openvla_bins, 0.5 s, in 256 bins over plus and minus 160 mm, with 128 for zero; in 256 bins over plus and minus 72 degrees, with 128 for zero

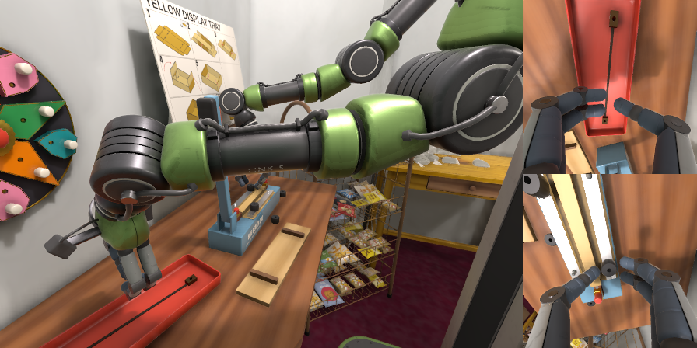R -31 25 776, -8 93 37, -90 -23 38, 28, tips 0 -23 146, 12 22 147, -12 22 146. L -203 170 403, -8 92 39, -75 -31 58, 9, tips 0 14 129, 12 -13 131, -12 -13 131. Base. Camera 382, 2 -94 -35

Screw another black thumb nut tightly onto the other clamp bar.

128 129 129 130 37 94 55 128 128 128 128 128 128 128 128 128 128 128 128 128 128 128 18 128 128 128 128 128 128 128 128 128 128 128 128
